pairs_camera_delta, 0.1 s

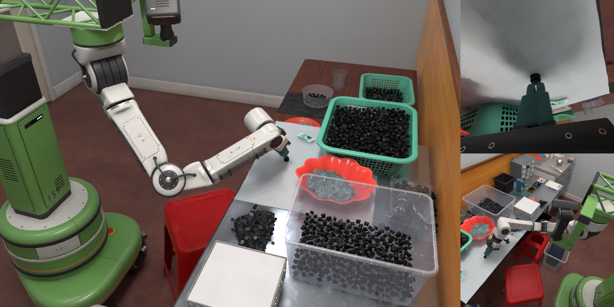R 189 -4 1502, 45 41 79, -69 -41 60, 2. Camera 1606, -2 -83 -56

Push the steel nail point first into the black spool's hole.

position x=+0 y=+5 z=+3 grip=+1
